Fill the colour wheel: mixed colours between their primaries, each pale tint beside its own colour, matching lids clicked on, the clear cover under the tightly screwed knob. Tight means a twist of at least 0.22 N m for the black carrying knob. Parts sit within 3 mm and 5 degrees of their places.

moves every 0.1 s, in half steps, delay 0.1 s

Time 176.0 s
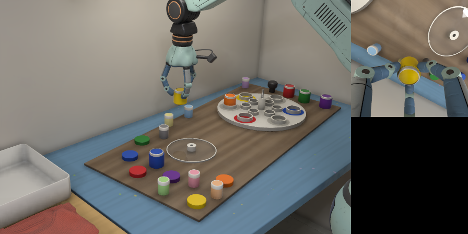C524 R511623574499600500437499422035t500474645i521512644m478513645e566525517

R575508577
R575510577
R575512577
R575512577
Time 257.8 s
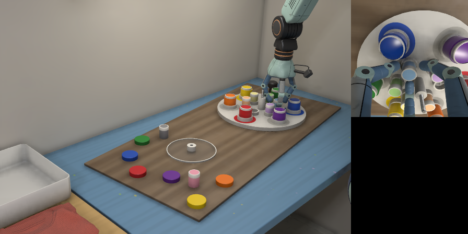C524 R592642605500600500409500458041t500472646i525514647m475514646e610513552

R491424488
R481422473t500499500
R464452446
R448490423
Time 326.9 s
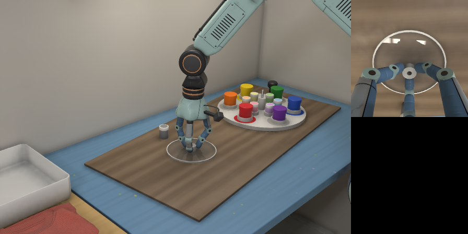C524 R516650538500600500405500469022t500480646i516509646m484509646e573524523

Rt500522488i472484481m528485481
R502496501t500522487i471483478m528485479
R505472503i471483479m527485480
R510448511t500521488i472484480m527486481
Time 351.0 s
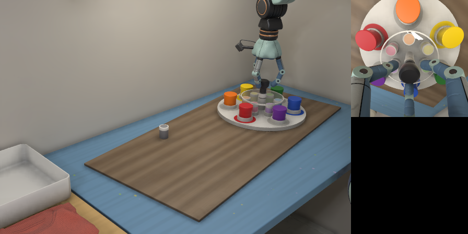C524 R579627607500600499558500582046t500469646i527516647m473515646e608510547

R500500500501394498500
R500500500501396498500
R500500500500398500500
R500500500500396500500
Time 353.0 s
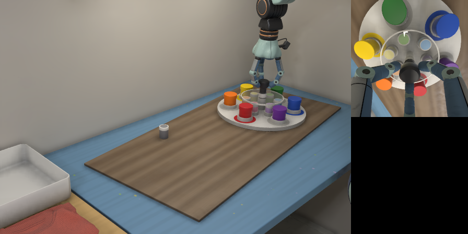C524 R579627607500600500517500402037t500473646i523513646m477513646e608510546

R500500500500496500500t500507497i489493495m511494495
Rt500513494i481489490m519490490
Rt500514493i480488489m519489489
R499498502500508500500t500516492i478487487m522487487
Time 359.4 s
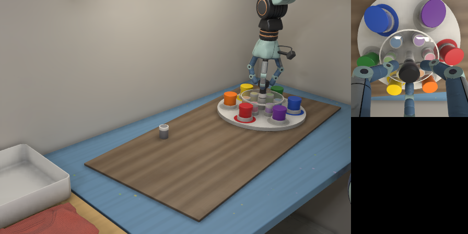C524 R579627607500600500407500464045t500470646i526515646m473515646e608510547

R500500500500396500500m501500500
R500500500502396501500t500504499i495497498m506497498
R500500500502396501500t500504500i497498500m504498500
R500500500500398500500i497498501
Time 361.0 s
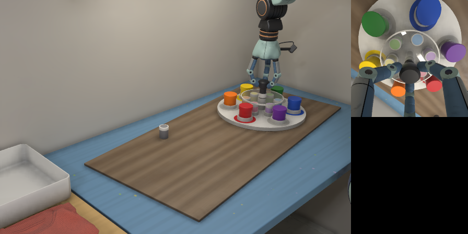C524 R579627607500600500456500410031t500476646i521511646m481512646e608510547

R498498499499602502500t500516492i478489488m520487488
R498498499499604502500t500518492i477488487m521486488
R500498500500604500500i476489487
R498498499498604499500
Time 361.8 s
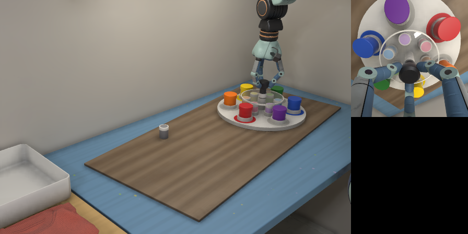C524 R579627607500600500411500545030t500476646i520511646m481511645e608510547

R497498501499604502500t500517492m520488489
R499498502499604502500
R499498502500604500500
R499498502500604500500
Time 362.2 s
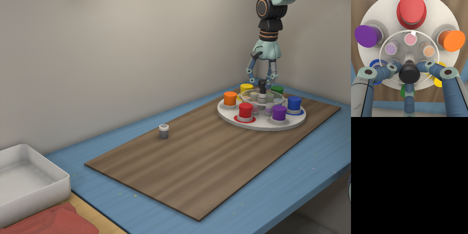C524 R579628607500600500469500595030t500476646i520511646m480511645e608511547

R499498502499604502500
R499498502499604502500
R499498502500604500500
R499498502500604500500
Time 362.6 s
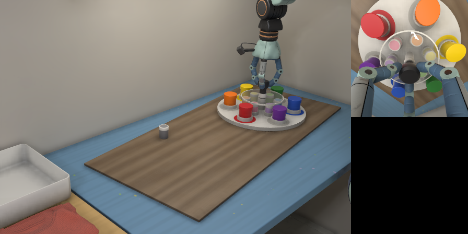C524 R579628607500600499546500589030t500476646i520511646m480511646e608511547

R499498502500604500500
R499498502500604500500
R500498500502604501500
R500498500502604501500
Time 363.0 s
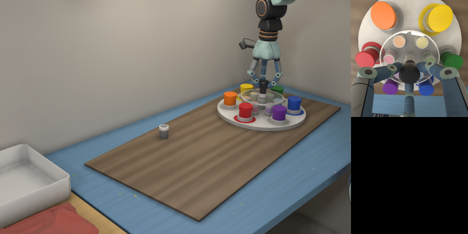C524 R579628607500600499595500530030t500477646i520511646m480511646e608511547

R500498500500606500500
R499498502500604500500t500513494i483493492m515490492
R500498500500604500500t500504499i494497498m505496498
R500498500499598502500t500499500i501500500m499500500
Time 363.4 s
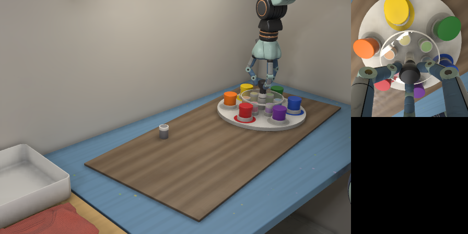C524 R579628607500600500588500453030t500477646i520512646m480511646e608511547

R500498500500560500500t500497500i503501500m498501500
Rt500495500i504502500m496502500
R498500499500502500500t500496500
Ri502502500m497501500
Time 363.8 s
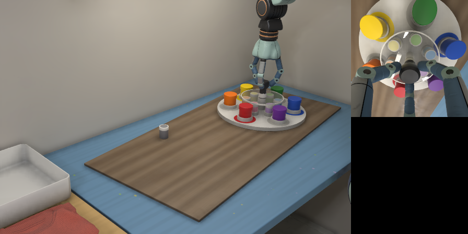C524 R579627607500600500558500418037t500474646i523512646m478513646e608510547

R500502500500492500500t500499500m498501500
R500500500500456500500t500498500i501502500m498501500
R500500500500418500500
R500500500500400500500i501501500
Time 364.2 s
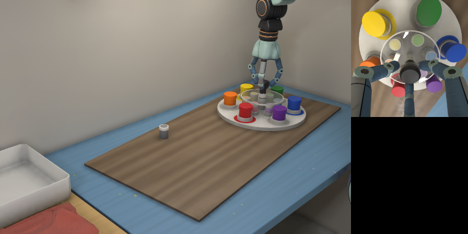C524 R579627607500600500569500428043t500471646i525514646m475514646e608511547

R500500500500396500500
R500500500500396500500
R502500501502396501500
R500500500502396501500
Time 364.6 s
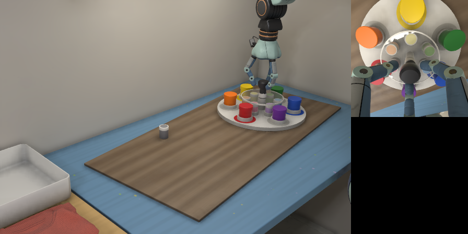C524 R579627607500600500600500506045t500469646i526515646m474515646e608511547

R500500500501396498500
R500500500501396498500
R500500500500396500500
R500500500500396500500
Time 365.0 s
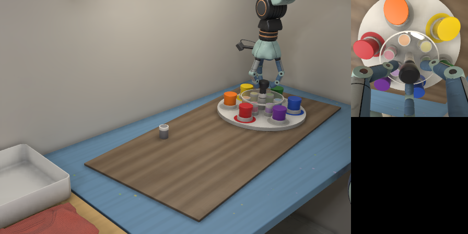C524 R579627607500600500573500569045t500469646i526515646m474515646e608511547

R500500500500396500500
R500500500500396500500
R500500500500398500500
R500500500500396500500
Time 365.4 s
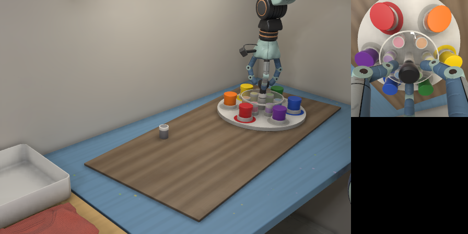C524 R579627607500600500502500600045t500469646i526515646m474515646e608511547

R500500500500396500500t500499500
R500500500500394500500t500504499i494496498m506497498
R500500500502396501500t500504500i497498500m503498500
R500500500502398501500i497498501m503499501
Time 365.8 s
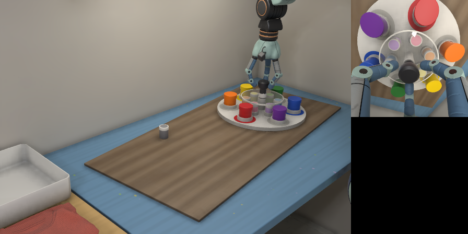C524 R579627607500600500430500571044t500469646i525515646m475514646e608511547

R500500500501402498500t500503501i498499501m502499501
R500500500501438498500t500503501i497498501m503498501
Rt500504500
Rt500509497i488493495m511493495
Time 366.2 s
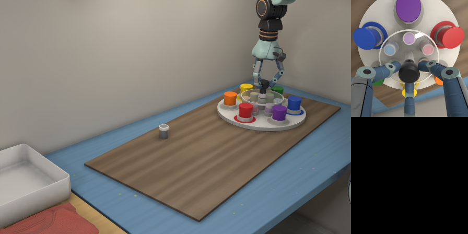C524 R579627607500600500401500514035t500474647i522513647m478513646e608510547

Rt500515493i480488489m520489489
R500500500500508500500t500513494i483490490m516491491
R500502500500542500500i484491491
R500502500500582500500t500513494i482491490m517490491
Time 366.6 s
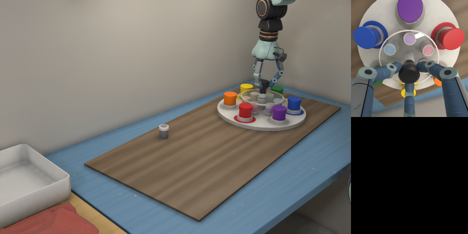C524 R579628607500600500401500516031t500476646i520511646m481511646e608510547

R500504500499600502500t500515493i480490489m518489490
R500504500499602502500t500519491i475487486m523486486
R500506500498602499500t500522489i471485482m527484482
R500504500498602499500t500525486i468483478m530481478
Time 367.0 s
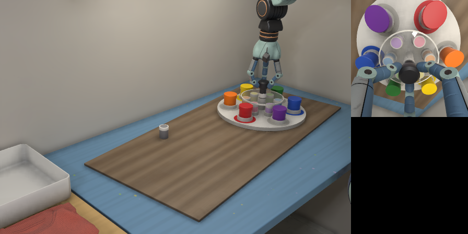C524 R579628607500600500434500575030t500476645i520511646m481512645e608511547

R500504500499602502500
R500504500499602502500
R500504500500602500500t500524487
R500504500500602500500
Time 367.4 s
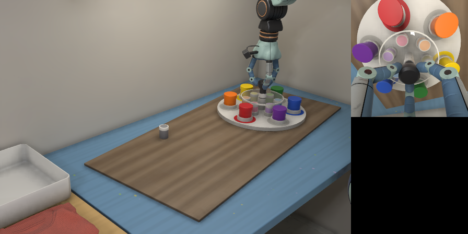C524 R579628607500600500504500600029t500477645i520511645m481511645e608511547

R500504500499600502500
R500504500499600502500
R498504499498582499500
R498504499498566499500
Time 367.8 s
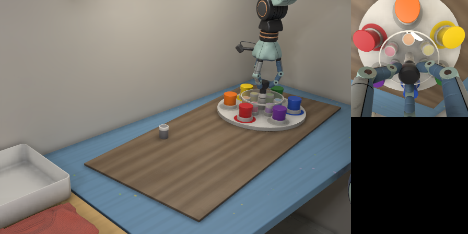C524 R579628607500600500572500569029t500477645i520511645m481512645e608511547

R499504502500558500500
R499504502500556500500i467485478m529480479
R497504501499554502500
R497506501499554502500i465487478m527478479
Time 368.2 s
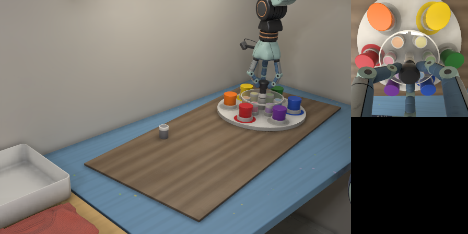C524 R579628607501600500596499529029t500477645i521509645m482513645e608511547

R499504502500556500500
R499504502500552500500
R499504502500534500500i463491478m525475480
Ri462493477m524472479
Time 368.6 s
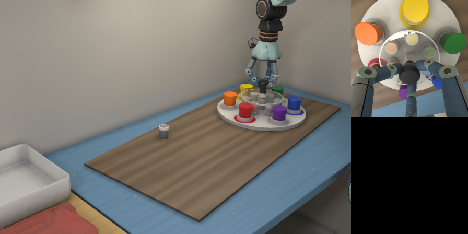C524 R579628607500600500600500490029t500478644i522506645m484516645e608511547

hold
Ri462494478m523471479
Rt500518491i469492483m521478484
Rt500506498i489498497m507492497
R499502502t500499500i501500500m499500500
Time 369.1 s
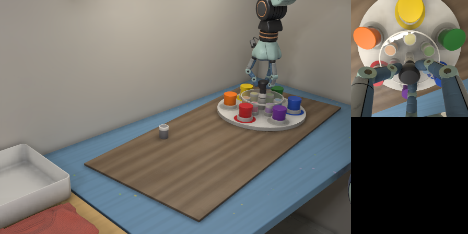C524 R579628607500600500599500485029t500478645i522507645m484516645e608511547

R499500502t500497500i502502500m497501500
Rt500495500i504503500m496502500
R500500500t500484501i512511501m484505501
R498498499t500486501i511512501m482506501
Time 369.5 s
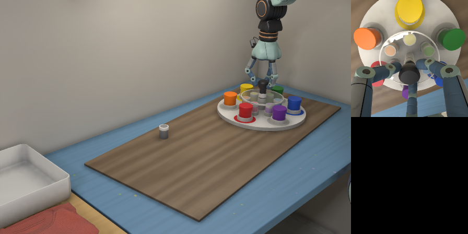C524 R579628607500600500599500485036t500474645i525508645m482518645e608511547

R500496500t500490501i507509501m486502501
R500492500m494499500
R500474500499500502500i500502500
R502450497i500501500m500499500
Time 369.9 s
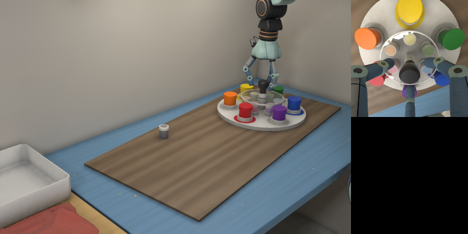C524 R579627607500600500599500484064t500461646i535519647m465521646e608510547

R509432485
R518428469
R531440448
R539458430
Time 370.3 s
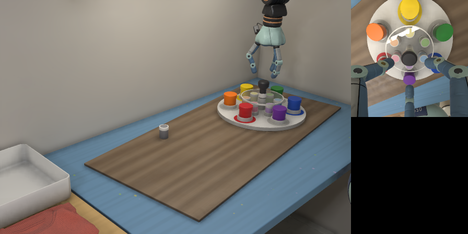C524 R581614604499600500599501484064t500460646i534520647m465520646e613504538

R541468427
R541472431
R532478447
R523484462
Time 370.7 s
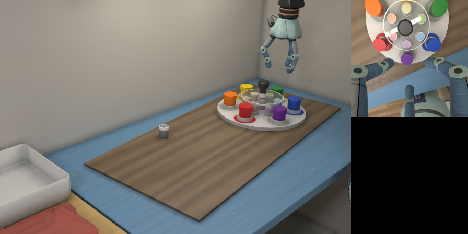C524 R589606589499600500599501484064t500460646i534520647m465520646e621496523

R511492481
R503498495
hold
R500500500500500500500
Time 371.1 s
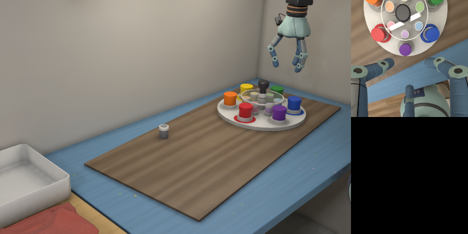C524 R592604583499600500599501484064t500460646i534520647m465520646e623494518

hold
hold
hold
hold
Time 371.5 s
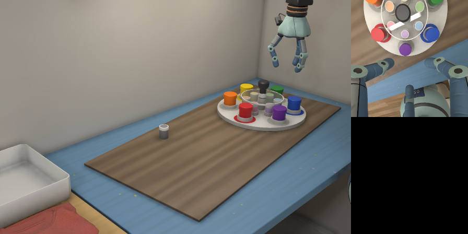C524 R592604583499600500599501484064t500460646i534520647m465520646e623494518

hold
hold
hold
hold
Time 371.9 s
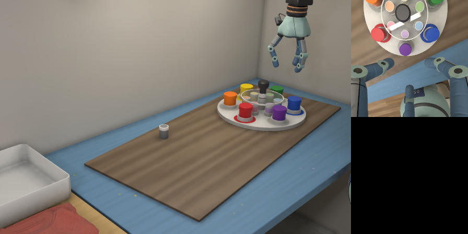C524 R592604583499600500599501484064t500460646i534520647m465520646e623494518

hold
hold
hold
hold
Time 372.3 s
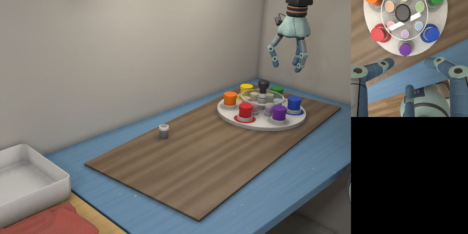C524 R592604583499600500599501484064t500460646i534520647m465520646e623494518

done
